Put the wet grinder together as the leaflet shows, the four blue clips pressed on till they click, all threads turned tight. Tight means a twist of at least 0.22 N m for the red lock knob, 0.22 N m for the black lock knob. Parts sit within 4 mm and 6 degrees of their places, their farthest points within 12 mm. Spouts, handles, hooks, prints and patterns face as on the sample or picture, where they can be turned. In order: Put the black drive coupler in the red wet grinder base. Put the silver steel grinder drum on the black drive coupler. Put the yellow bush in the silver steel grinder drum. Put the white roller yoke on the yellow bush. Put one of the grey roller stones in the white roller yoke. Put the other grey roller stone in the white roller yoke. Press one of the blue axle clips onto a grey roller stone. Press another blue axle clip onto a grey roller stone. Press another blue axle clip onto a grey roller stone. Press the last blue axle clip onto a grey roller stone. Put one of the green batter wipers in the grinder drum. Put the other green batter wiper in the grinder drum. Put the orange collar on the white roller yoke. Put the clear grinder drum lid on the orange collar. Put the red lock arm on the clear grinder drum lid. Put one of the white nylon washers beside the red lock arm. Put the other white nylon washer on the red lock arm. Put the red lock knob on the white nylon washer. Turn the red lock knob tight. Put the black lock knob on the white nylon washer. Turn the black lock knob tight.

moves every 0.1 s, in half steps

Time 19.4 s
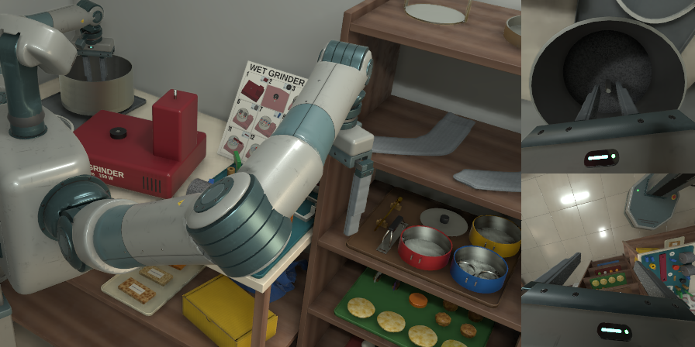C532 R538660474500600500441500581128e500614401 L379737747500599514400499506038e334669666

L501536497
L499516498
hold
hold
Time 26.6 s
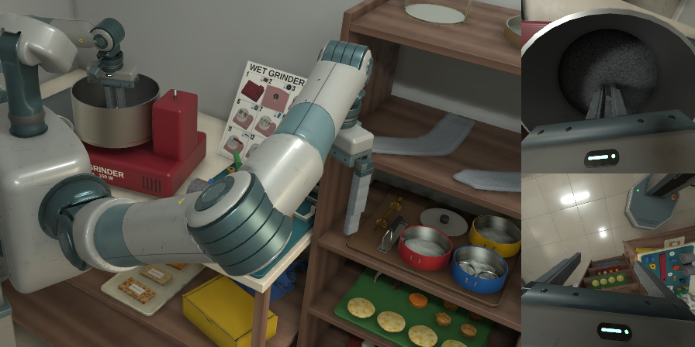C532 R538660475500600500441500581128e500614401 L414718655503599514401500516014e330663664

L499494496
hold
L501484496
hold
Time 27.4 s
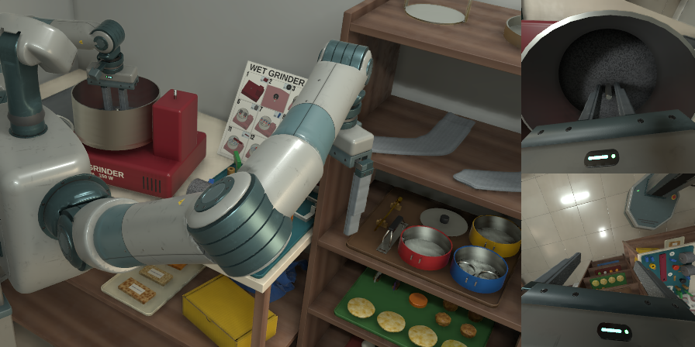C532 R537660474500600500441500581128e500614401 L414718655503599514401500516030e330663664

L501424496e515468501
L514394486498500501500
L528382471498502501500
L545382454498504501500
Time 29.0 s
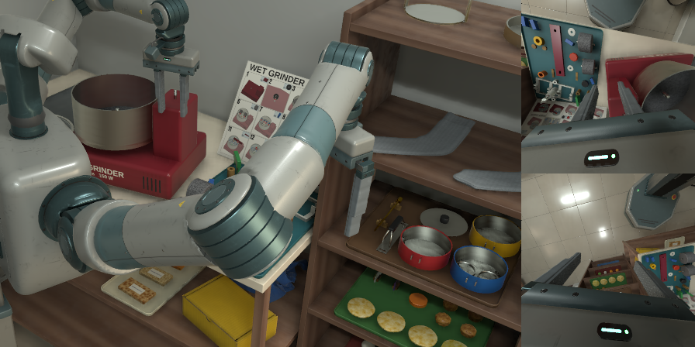C532 R538660474500600500441500581128e500614401 L459689612501600508404499526048e392629659

L586576415496506499500e623522470
L587578417496506499500e622528466
L587580417496506499500e620534461
L585580418496506499500e618538455
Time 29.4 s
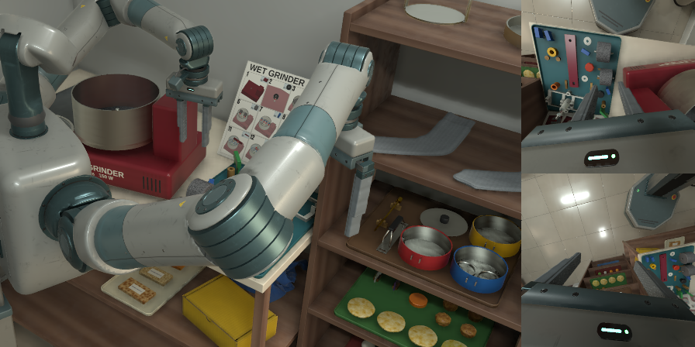C532 R538660474500600500441500581128e500614401 L474702598501600506405499530048e413633654

L584580416496506499500e615544452
L585580418495506498500e609546448
L585580418495506498500
L585580418496508499500
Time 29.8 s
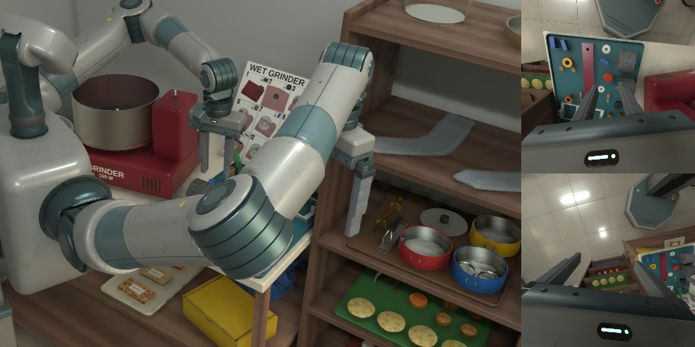C532 R538660474500600500441500581128e500614401 L489716585500600504406499533048e432639645

L585580418496508499500
L587580417
L586578420497506499500
L578572427497506499500
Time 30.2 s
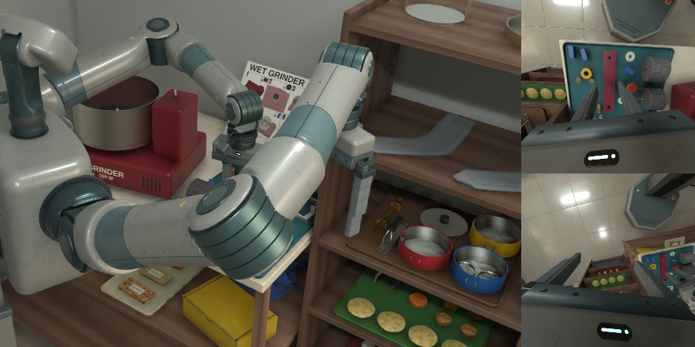C532 R538660474500600500441500581128e500614401 L503729571499600502407499537048e448649633

L568562435497506499500e565548432
L552548451497504497500e547536447
L537532467
L519518482
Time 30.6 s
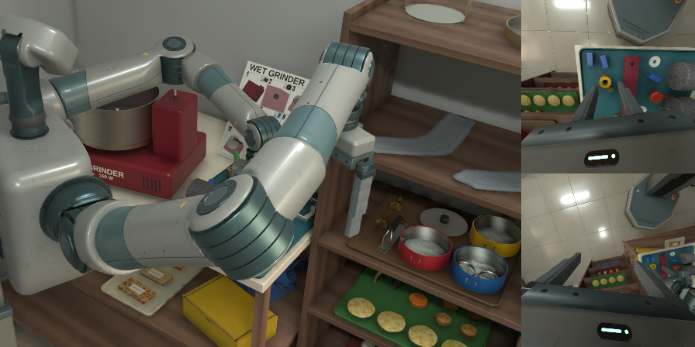C532 R538660474500600500441500581128e500614401 L514738561499600501408499539048e457656623

hold
hold
L498498501
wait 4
L495498504
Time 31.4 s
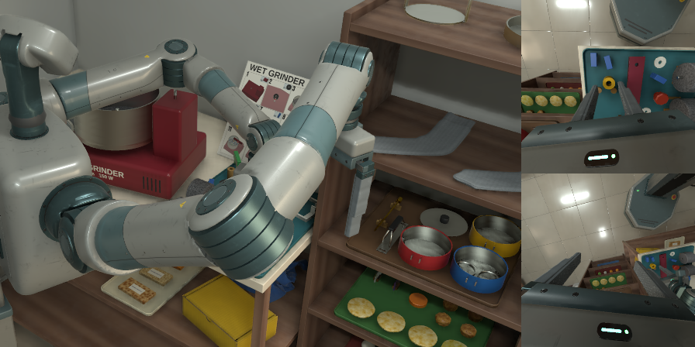C532 R538660474500600500441500581128e500614401 L515740560500600500408500539048e458657622

L496498506
hold
hold
hold
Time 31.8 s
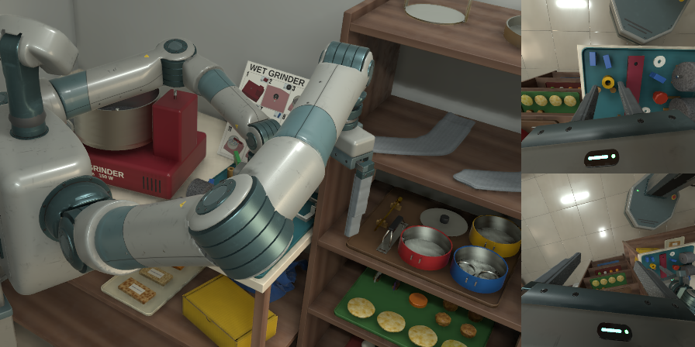C532 R538660474500600500441500581128e500614401 L515740561500600500408500539048e458657623

L496518499
L495538498
L493554498
L496556499
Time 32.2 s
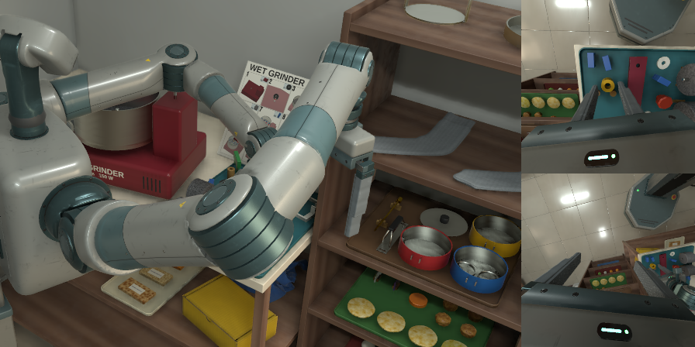C532 R538660474500600500441500581128e500614401 L514746561500600500408500539048e458660623

L497544499
L498530501
L498514501500500500500
hold
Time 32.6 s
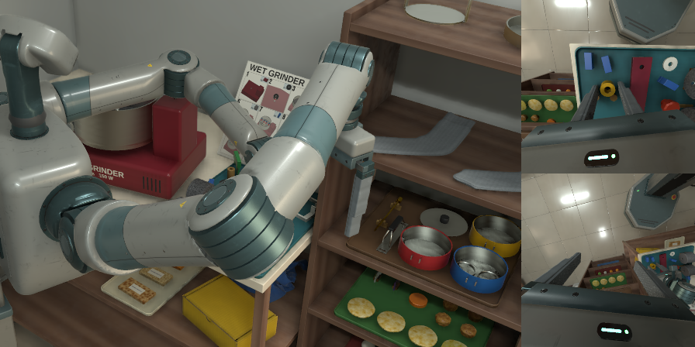C532 R538660474500600500441500581128e500614401 L514751561500600500408500539048e459664622

hold
L497498499500500500470
hold
hold
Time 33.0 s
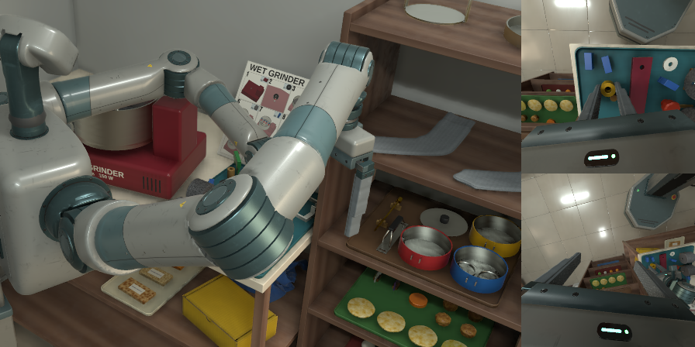C532 R538660474500600500441500581128e500614401 L514751561500600500408500539033e459664622

hold
L498496501
L498486501
L496470501
L496436501
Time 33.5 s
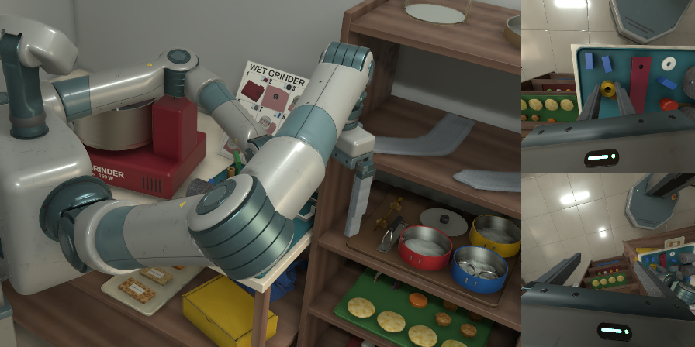C532 R538660474500600500441500581128e500614401 L514749561500600500408500539033e459663622

L496410501
L498420501
L497452499
hold
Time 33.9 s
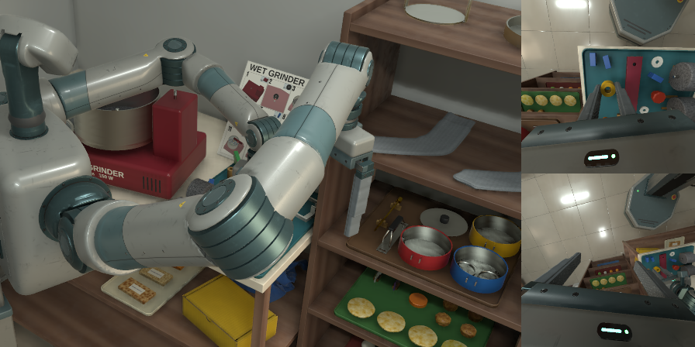C532 R538660474500600500441500581128e500614401 L514737561500600500408500539033e458656623

hold
hold
hold
L471468525500502500500
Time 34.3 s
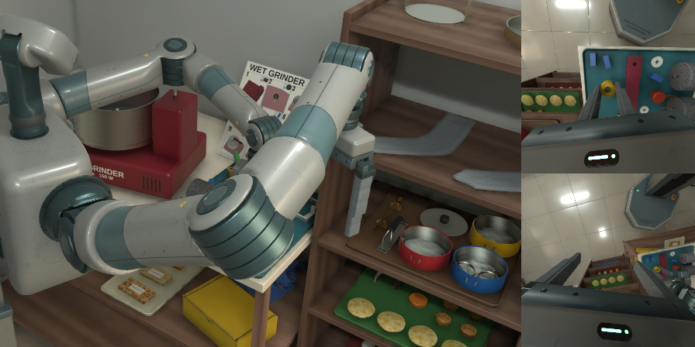C532 R538660474500600500441500581128e500614401 L514737561500600500408500539033e458656623

L446440551
L424416572e429444575
L416412579498502501500e419440576
L415410578e417444571
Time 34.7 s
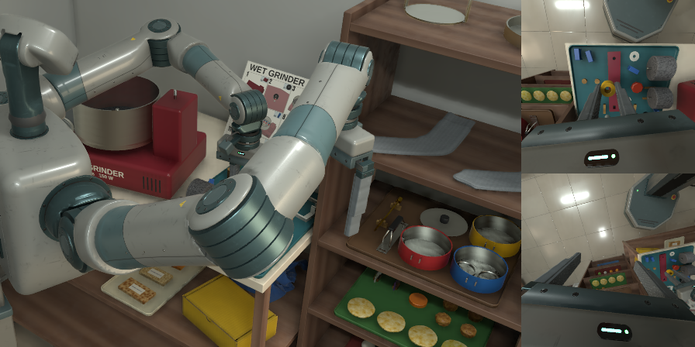C532 R538660474500600500441500581128e500614401 L503725572501600500408501540033e448648633

L418408579501504502500
L417408577
L418408579501504502500
L416408579
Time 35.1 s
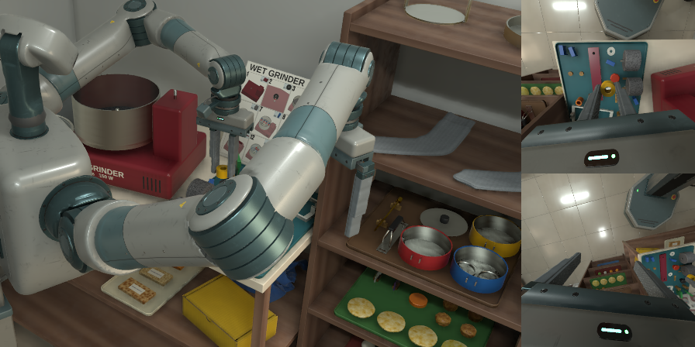C532 R538660474500600500441500581128e500614401 L490710585501600500409501542033e432640644

L416410579
L414412580501502502500e396462548
L414414580e394466543
L411420583501504502500e390474542
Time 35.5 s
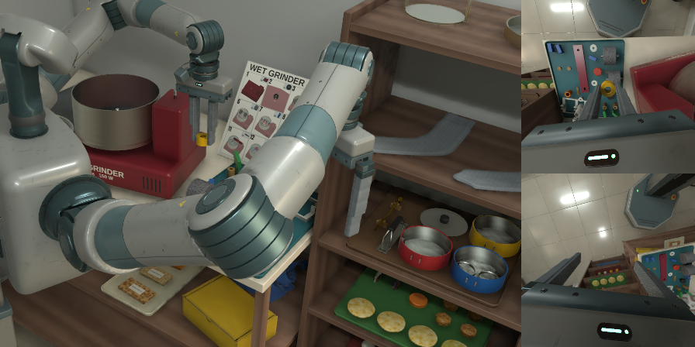C532 R538660474500600500441500581128e500614401 L476695598501600500410501543033e415634653

L410428586e387486541
L405438590501504502500e385496540
L402448593e382506539
L399462596e378518538
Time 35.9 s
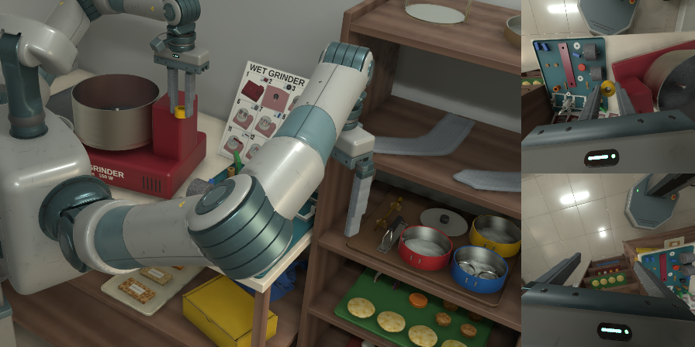C532 R538660474500600500441500581128e500615401 L461685613501600500411501545033e395632660

L398476599500502500500e376528534
L398490599e375538531
L396500600501504502500e375544526
L396510600e377550519
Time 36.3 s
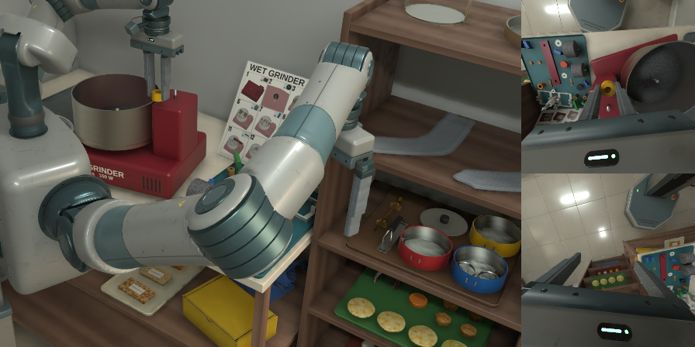C532 R538660474500600500441500581128e500614401 L445684629501600500411501546033e373638666

L398518599e380554514
L399530596501502502500e381558507
L402538593
L410542586500502500500
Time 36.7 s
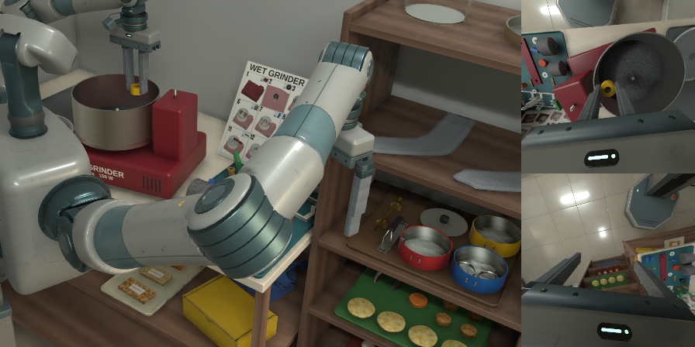C532 R538660474500600500441500581128e500614401 L428689645500600499412501547033e353647667

L422540573
L441530555502502499500
L459522538503502501500
L476510522
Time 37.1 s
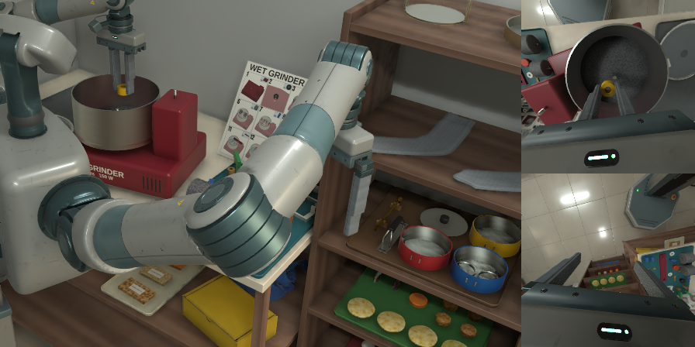C532 R538660474500600500441500581128e500614401 L419694655500600500412501548033e340655666

L488504509
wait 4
L499498496
hold
L501498496
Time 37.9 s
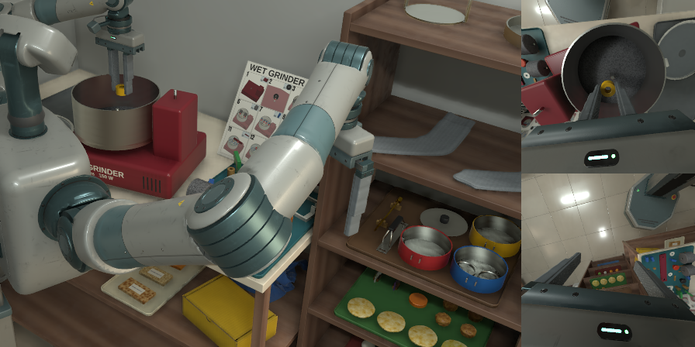C532 R538660474500600500441500581128e500614401 L418695655500600500412500548033e339656666

hold
hold
hold
hold
L483522500
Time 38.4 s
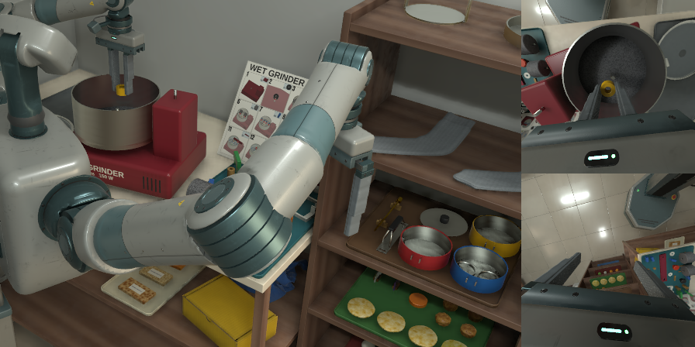C532 R538660474500600500441500581128e500614401 L418695655500600500412500548033e339656666

L470546500
L468564501
L477564502
L489558500
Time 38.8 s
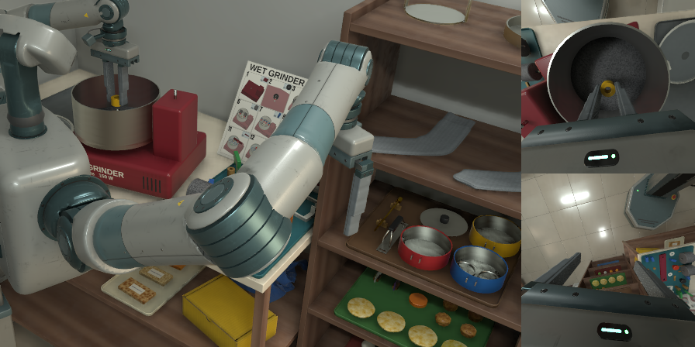C532 R537660474500600500441500581128e500614401 L414704655500600500412500548033e334660665

L496554499
L499552498
L497550499
L497550499e490508497
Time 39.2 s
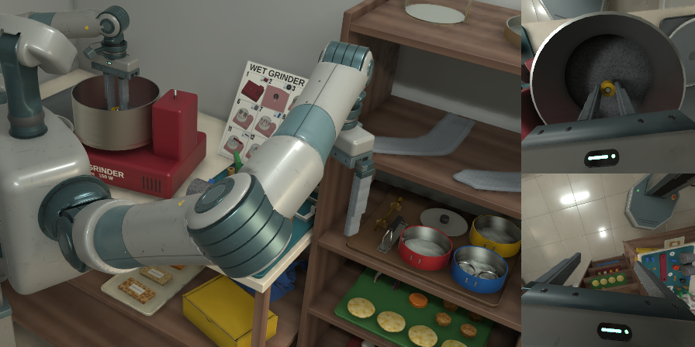C532 R538660474500600500441500581128e500614401 L414713655500600500412500548033e332664665

L497548499
L499536498
L499524498
hold
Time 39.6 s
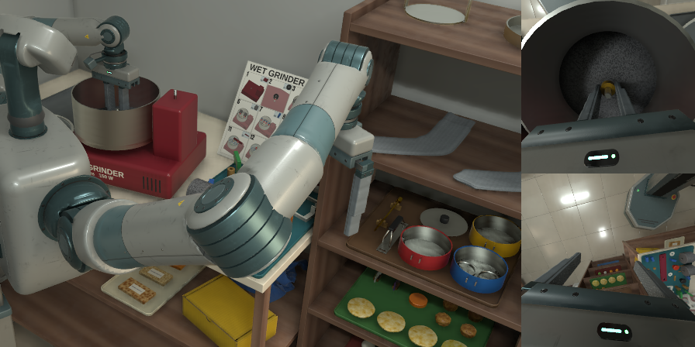C532 R538660474500600500441500581128e500614401 L414720655500600500412500548033e330665664

hold
hold
L497500499500500500511
hold
hold
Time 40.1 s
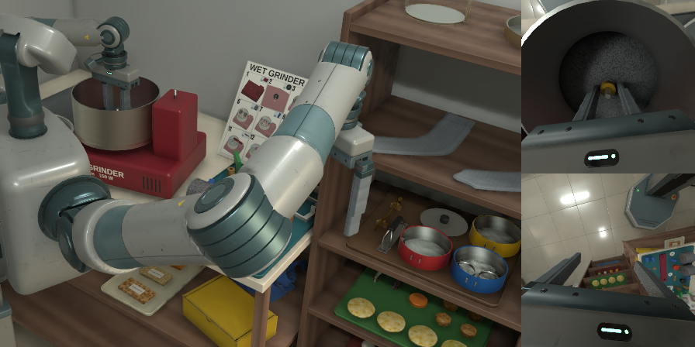C532 R538660474500600500441500581128e500614401 L414720655500600500412500548044e330665664

hold
L501474497
L505436496
L513398495
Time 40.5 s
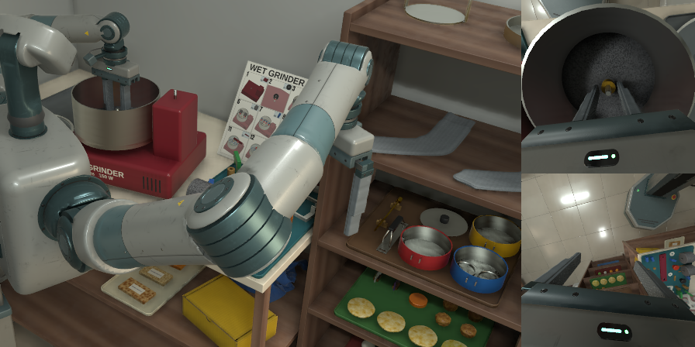C532 R538660474500600500441500581128e500614401 L414715655500600500412500548044e331664664

L524376491
L534368488
L541366485e570434511
L551372482500500500503e575426507
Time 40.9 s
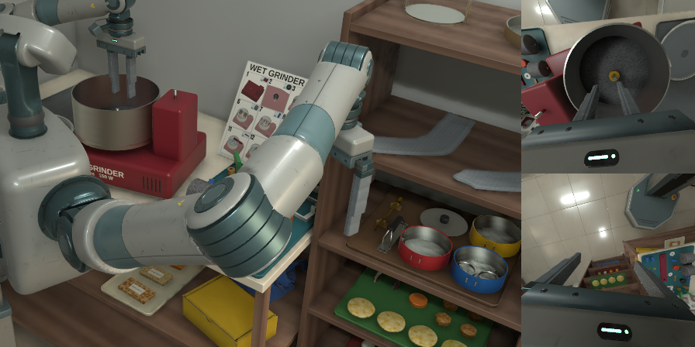C532 R538660474500600500441500581128e500614401 L420693654500600500412500548044e340656666

L566380476e586418503
L583396470e594408496
L600416466500498500500e602398487
L614438463e608404480
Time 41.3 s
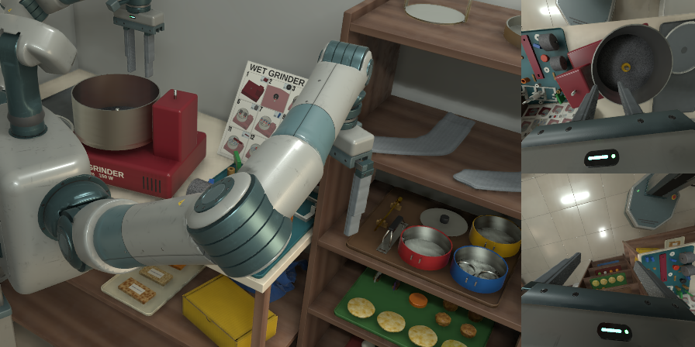C532 R538660474500600500441500581128e500614401 L434677649500600500412500548047e354641666

L624458459e618424480
L629474457e625444480
L631488457e629458479
L631496457e627468475
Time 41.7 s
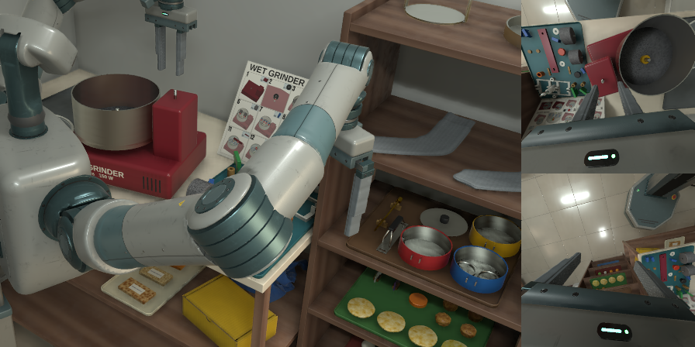C532 R538660474500600500441500581128e500614401 L456672642499600500412499548047e374630662

L631500457e628474471
L631504457e628480466
L632510459
L630520459501498497500
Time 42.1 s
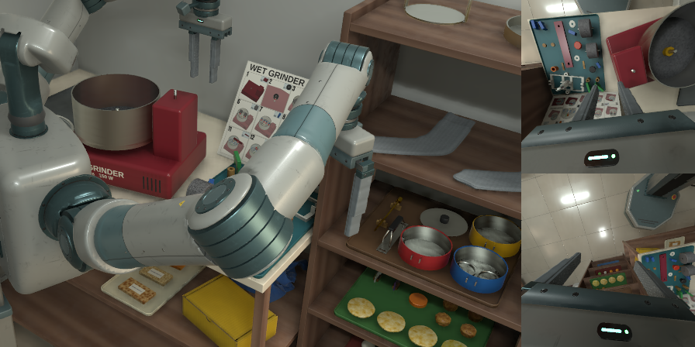C532 R538660474500600500441500581128e500614401 L478673635499600500412499547047e396626657

L628530460
L624542461
L620552461
L615564465e608528452
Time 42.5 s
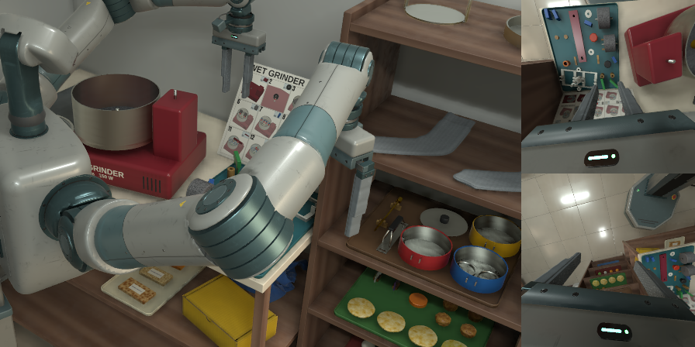C532 R538660474500600500441500581128e500614401 L499680629499600500412499547047e416628650

L609574467
L604582469
L599588468
L597592469
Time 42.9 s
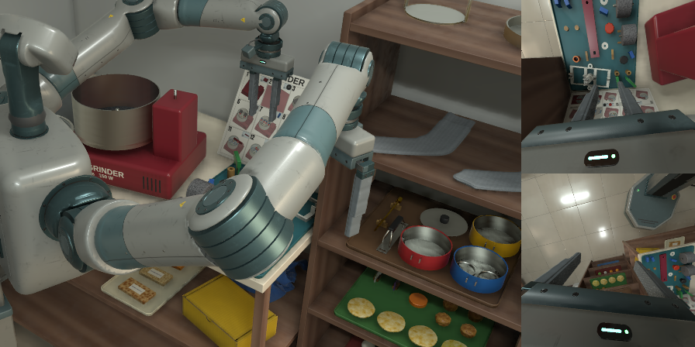C532 R538660474500600500441500581128e500614401 L517694623499600500412499547047e432634642

L596596472
L590592474
L580582475
L565566481501498497500
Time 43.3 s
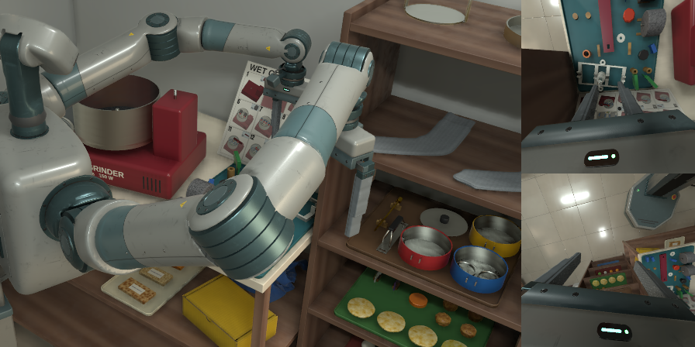C532 R538660474500600500441500581128e500614401 L532709618499600500412500547047e447644633

L548548485
L529530492
L514514497
hold
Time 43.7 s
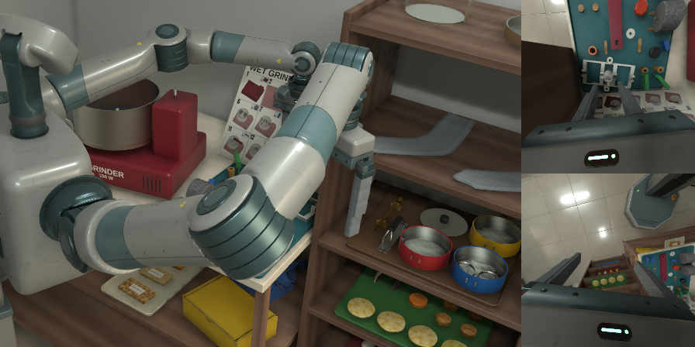C532 R538660474500600500441500581128e500614401 L538714617500600500411500546047e453649627

hold
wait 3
L496498501
L494498502
hold
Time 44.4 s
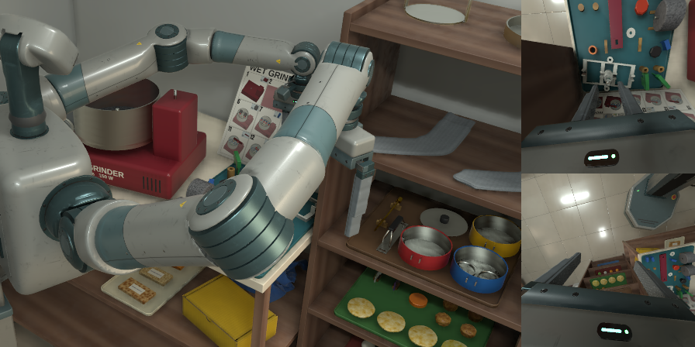C532 R538660474500600500441500581128e500614401 L538714617500600500411500546047e453649627

hold
hold
hold
L496524501
L496550501
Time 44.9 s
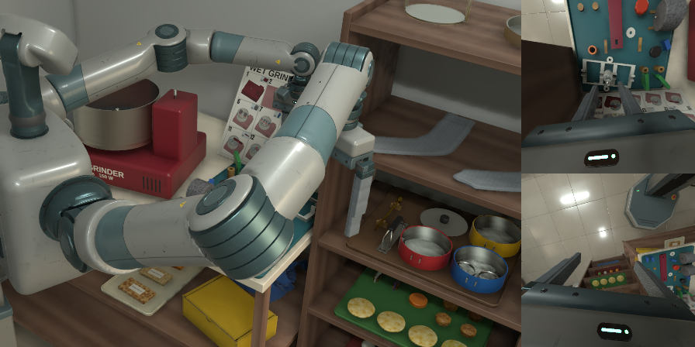C532 R538660474500600500441500581128e500614401 L538716617500600500411500546047e452649628

L496574501
L498580501
L497582499
L497580499e509544501
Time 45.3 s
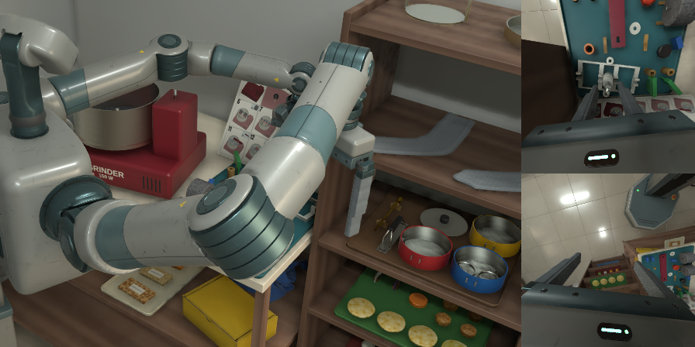C532 R538660474500600500441500581128e500614401 L538729617500600500411500546047e453656629

L496578499e510540498
L496572501
L497554499
L497534499
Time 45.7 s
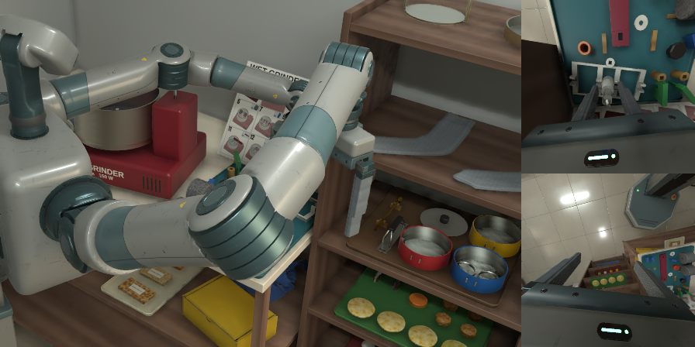C532 R538660474500600500441500581128e500614401 L538740617500600500411500546047e453662630

L497516499
hold
hold
L496498501500500500466
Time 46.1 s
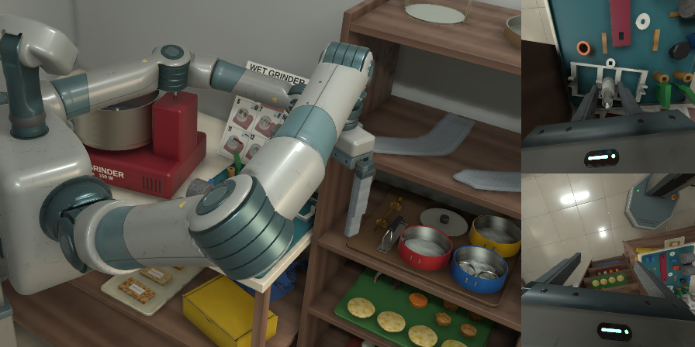C532 R538660474500600500441500581128e500614401 L538742617500600500411500546044e454663630

hold
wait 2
L498496501
L498486501
L498470501
